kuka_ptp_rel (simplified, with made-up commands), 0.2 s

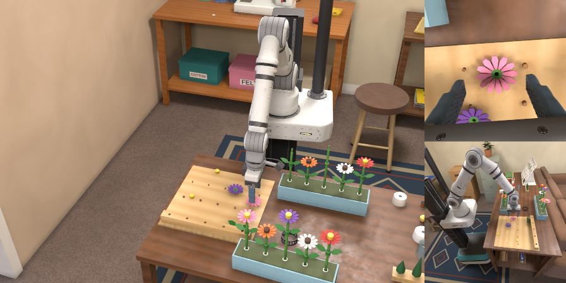R joints 6 36 110 0 35 -88, 561 -53 64, -1 0 -100, 99 -13 -1, 72. Torso joints 521. Base. Camera 1943 80 1279, -80 -16 -58, -18 98 -3

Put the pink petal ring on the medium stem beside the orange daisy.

PTP_REL {A1 0.18, A2 0.47, A3 0.08, A4 -0.01, A5 -0.55, A6 -0.16}
